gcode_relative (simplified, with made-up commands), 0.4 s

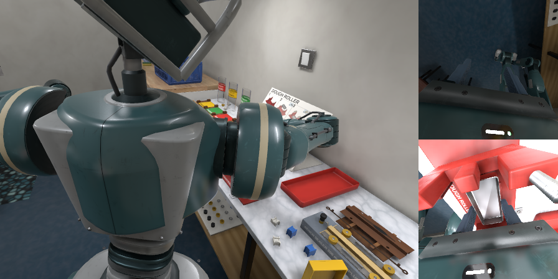R 424 -236 30, -22 -13 -97, 51 -86 0, 55. L 271 350 179, 0 0 -100, 0 -100 0, 74. Base. Camera -324 -159 597, 88 8 -48, 11 -99 4

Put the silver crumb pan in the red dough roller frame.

T1 G91 G1 X3.8 Y-2.3 Z0.0 A0.0 B0.0 C0.0 S51.0
